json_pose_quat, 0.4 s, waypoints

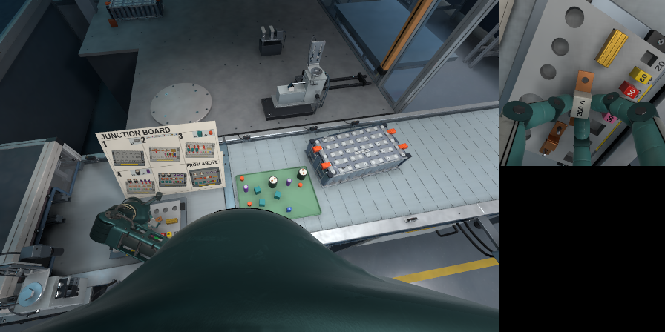R 324 348 74, 0 -1 -100, -100 -8 0, 18, tips 0 -19 152, 16 9 152, -12 7 151. Base. Camera 96 -4 843, 50 -4 -87, -8 -100 0
{"arm": {"position": [0.324, 0.348, 0.074], "rotation": [0.002, 0.736, -0.677, 0.003], "gripper": 0.018, "thumb": [0.000, -0.019, 0.152], "index": [0.016, 0.009, 0.152], "middle": [-0.012, 0.007, 0.151]}, "base": [0.000, 0.000, 0.000]}

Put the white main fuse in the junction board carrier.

{"arm": {"position": [0.323, 0.349, 0.070], "rotation": [-0.002, 0.738, -0.674, 0.000], "gripper": 0.003, "thumb": [0.000, -0.013, 0.149], "index": [0.012, 0.003, 0.149], "middle": [-0.012, 0.005, 0.150]}}
